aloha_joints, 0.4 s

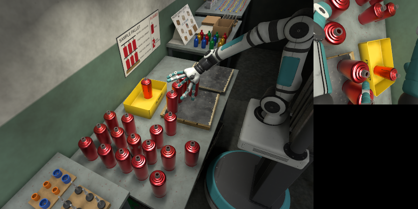R joints 12 -2 133 73 39 -19, 557 48 334, 59 49 -65, 65 -76 0, 158, tips 0 -87 147, 112 -36 130, 51 70 147, -51 70 147, -113 -37 129. Torso joints 590. Base. Camera 208 855 1040, 39 -62 -69, -88 -47 -8
[0.217, -0.035, 2.319, 1.279, 0.685, -0.333, 1.00, 0.000, -0.087, 0.147, 0.112, -0.036, 0.130, 0.051, 0.070, 0.147, -0.051, 0.070, 0.147, -0.113, -0.037, 0.129, 0.590, 0.000, 0.000, 0.000]

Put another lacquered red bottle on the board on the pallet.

[0.220, -0.035, 2.318, 1.279, 0.688, -0.334, 1.00, 0.000, -0.087, 0.147, 0.112, -0.036, 0.130, 0.052, 0.071, 0.147, -0.051, 0.070, 0.147, -0.112, -0.037, 0.129, 0.590, 0.001, 0.096, 0.001]
